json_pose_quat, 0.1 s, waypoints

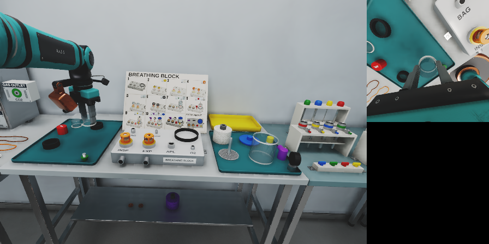R 666 -101 133, 0 0 -100, -73 -68 0, 42. Camera -76 -241 436, 86 -29 -41, -30 -95 4
{"arm": {"position": [0.666, -0.101, 0.133], "rotation": [0.002, -0.918, 0.398, -0.002], "gripper": 0.042}}

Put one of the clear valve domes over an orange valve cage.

{"arm": {"position": [0.619, -0.167, 0.139], "rotation": [-0.001, -0.918, 0.397, -0.001], "gripper": 0.039}}
